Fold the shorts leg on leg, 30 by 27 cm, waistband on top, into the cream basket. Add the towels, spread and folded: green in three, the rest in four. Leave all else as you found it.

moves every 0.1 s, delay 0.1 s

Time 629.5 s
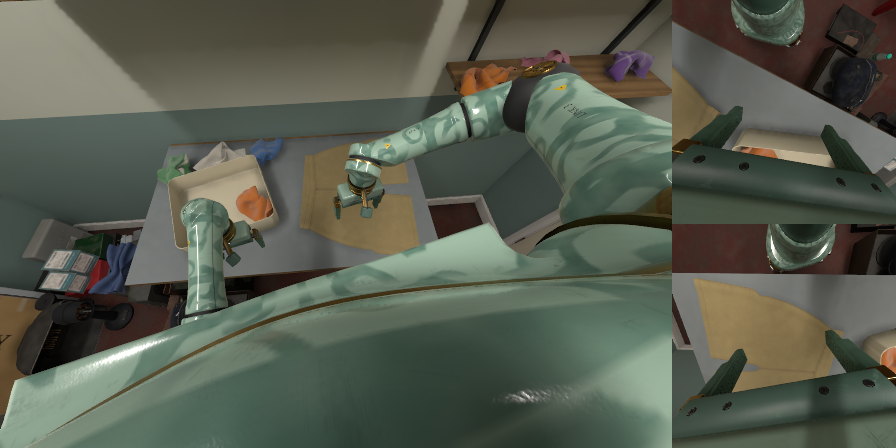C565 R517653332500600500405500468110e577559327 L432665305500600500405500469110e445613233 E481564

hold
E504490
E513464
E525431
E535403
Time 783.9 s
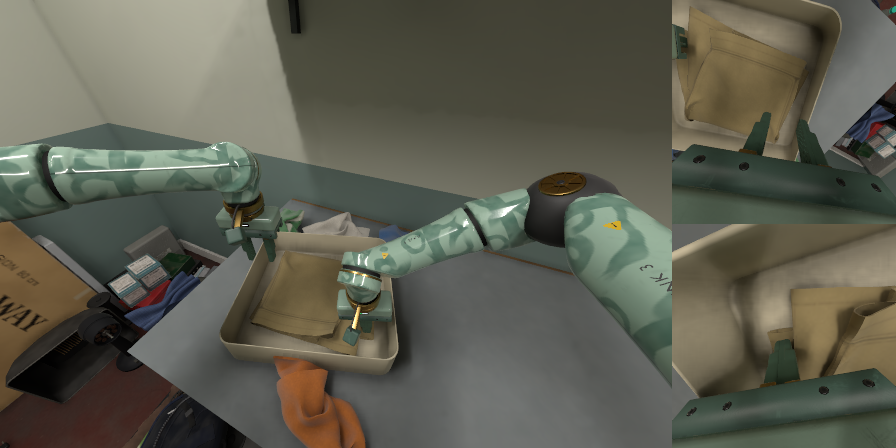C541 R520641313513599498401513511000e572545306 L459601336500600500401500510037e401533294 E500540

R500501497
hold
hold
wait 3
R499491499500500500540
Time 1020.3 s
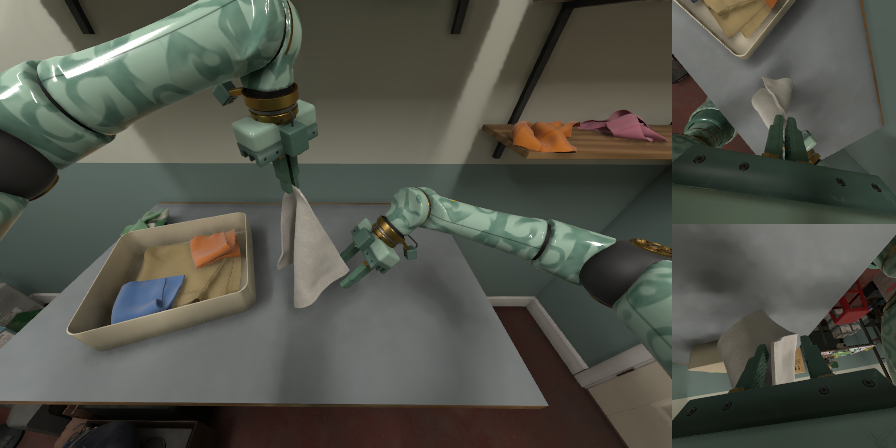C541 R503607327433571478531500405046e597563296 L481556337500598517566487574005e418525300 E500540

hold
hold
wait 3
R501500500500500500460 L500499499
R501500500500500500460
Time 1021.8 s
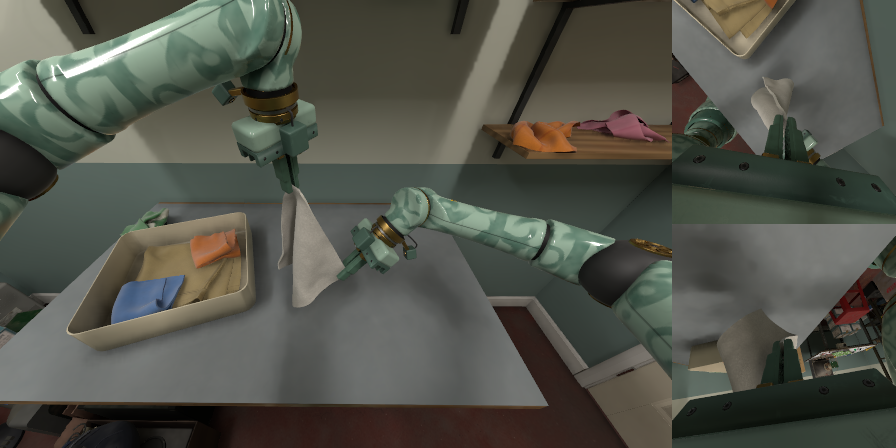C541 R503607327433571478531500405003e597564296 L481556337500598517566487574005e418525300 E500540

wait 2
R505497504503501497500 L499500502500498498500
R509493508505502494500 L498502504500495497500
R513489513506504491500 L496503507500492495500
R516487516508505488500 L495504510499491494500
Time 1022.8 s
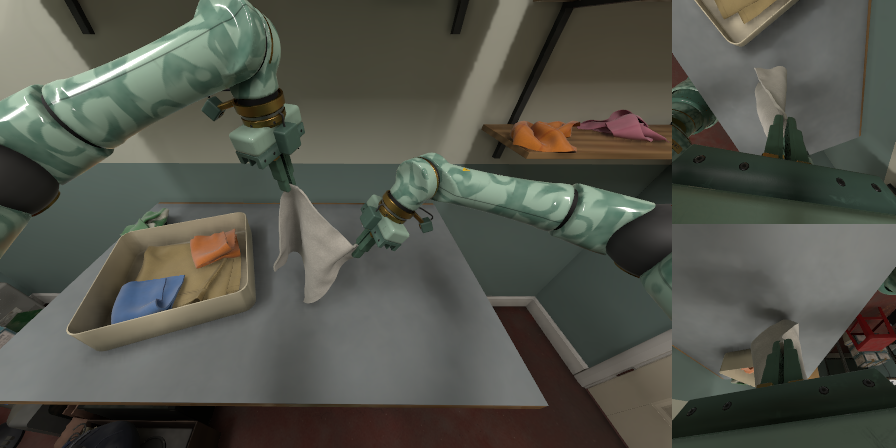C541 R513599338451587498523510403003e598550297 L478560344509598518547480586005e414530300 E500540

R517478523509507488500 L493511517501490491500e492522500
R516477524509507488500 L492513518501489490500
R513477524509507488500 L491514518502489491500
R510478524509508488500 L492514518502489491500
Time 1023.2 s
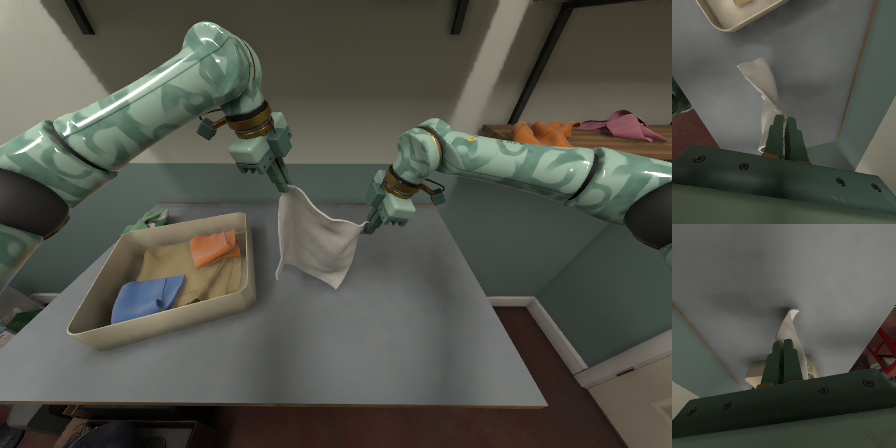C541 R520589349468594514516519403003e596539298 L475566352520596521529474592005e411539300 E500540

R506480524509508488500 L492514519503489490500
R504482524509508489500 L493514519504490489500
R502483524509508489500e477477503 L492515520504490489500
R502483524509508490500e475479504 L493515519504491489500
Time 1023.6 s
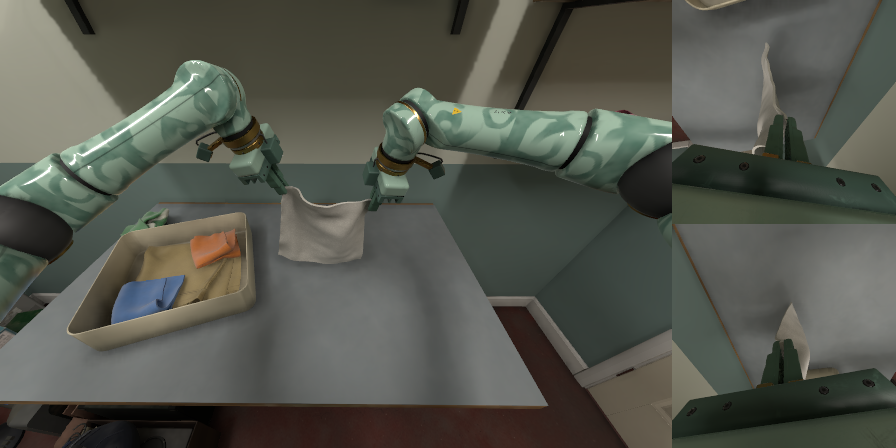C541 R523581359486595528508530405003e589530300 L472572361530591529510467594005e407548298 E500540

R501487519507507492500e479487503 L495511515504493491500
R500492512505505494500e485495503 L497507510503495494500
R500495505e493496500 L499503504
Re498498500
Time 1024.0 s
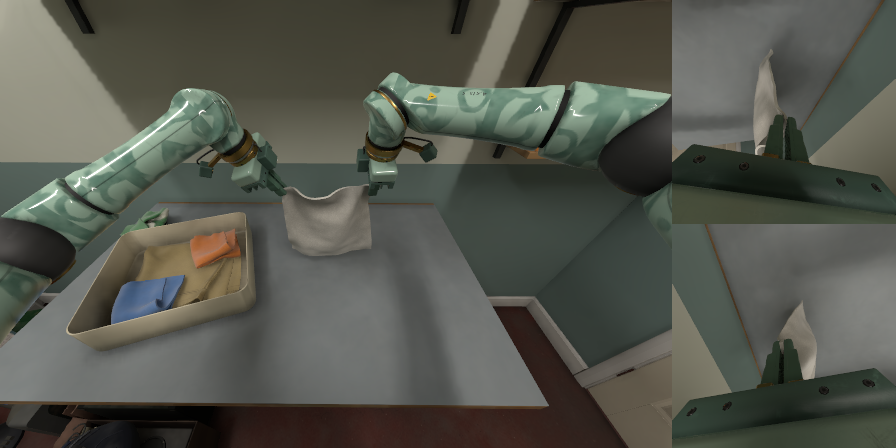C541 R523577367500593537504537407003e580523301 L470577367537586535497463593005e404555296 E500540

hold
hold
hold
hold
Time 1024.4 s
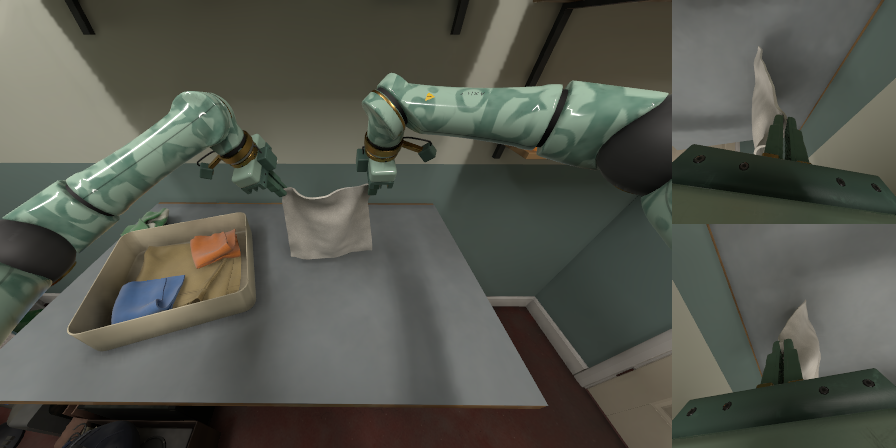C541 R523577367500593537504537407003e579523301 L470577367537586536497463593005e404555296 E500540

hold
R500499499501500500500 L501499499
hold
hold
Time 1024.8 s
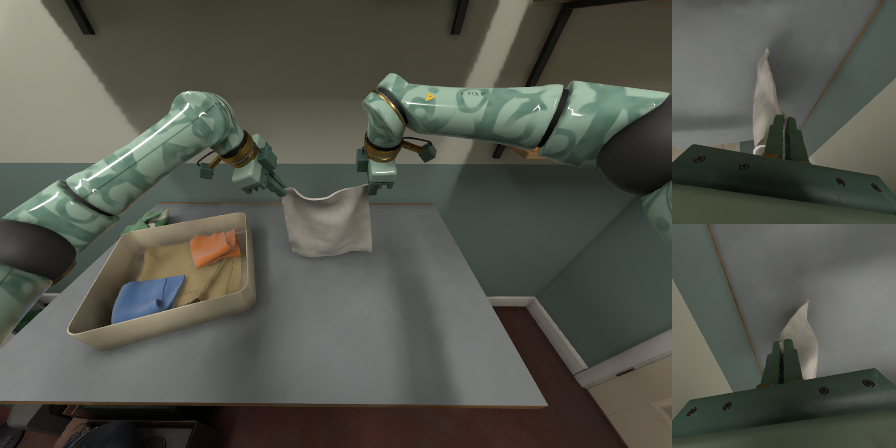C541 R523577367500593538504538407003e579523301 L470577367537586536497463593005e404555296 E500540

hold
hold
hold
hold
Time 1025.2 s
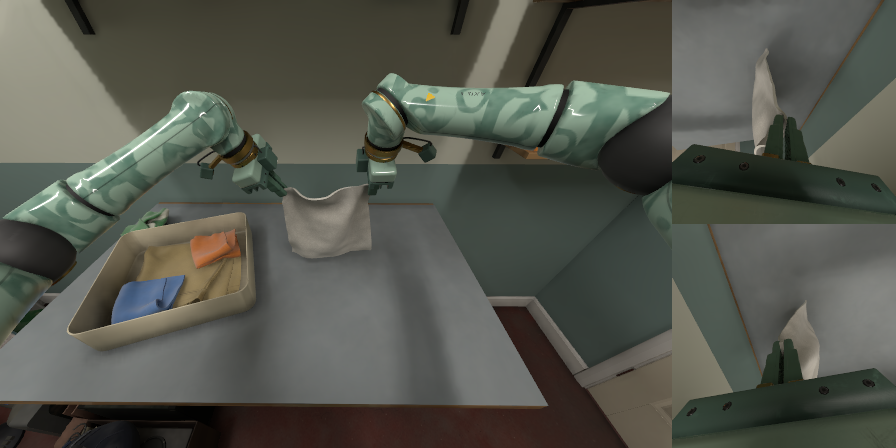C541 R523577367500593538504538408003e579523301 L470577367537586536497463593005e404555296 E500540

hold
hold
hold
hold
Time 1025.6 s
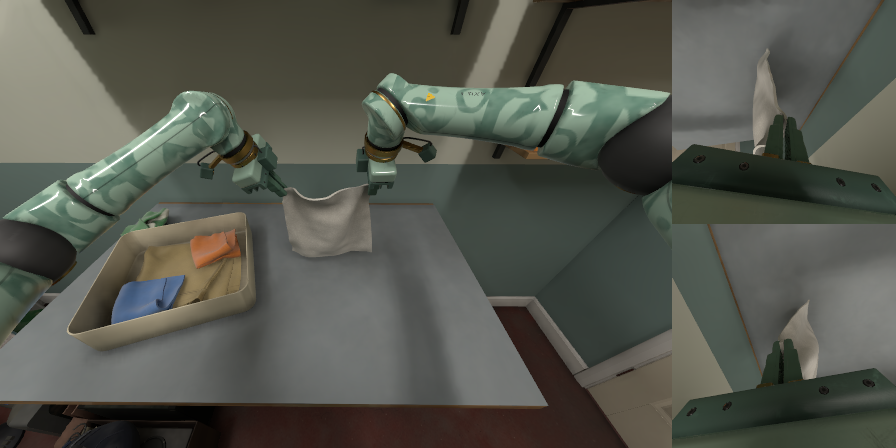C541 R523577367500593538504538408003e579523301 L470577367537586536497463593005e404555296 E500540

hold
hold
hold
hold
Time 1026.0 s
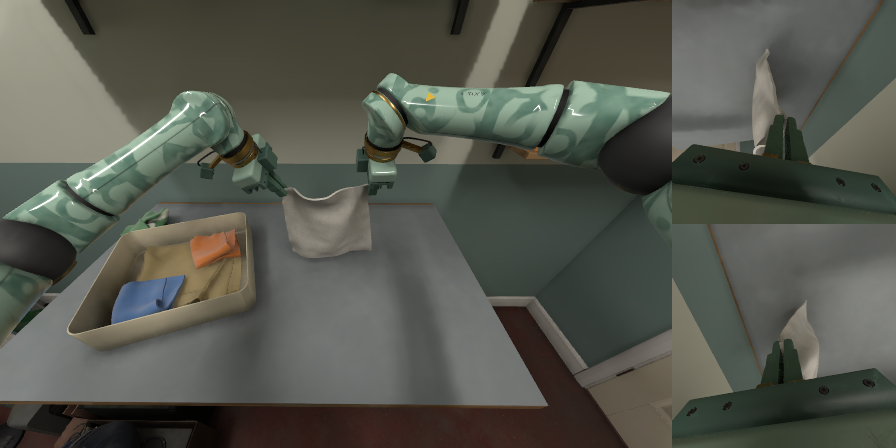C541 R523577367500593538504538407003e579523301 L470577367537586536497463593005e404555296 E500540

hold
hold
hold
hold
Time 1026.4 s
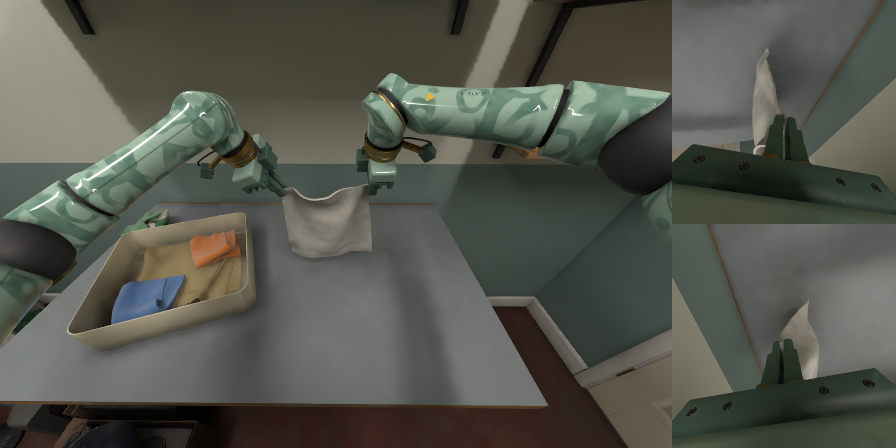C541 R523577367500593538504538408003e579523301 L470577367537586536497463593005e404555296 E500540

hold
hold
hold
hold
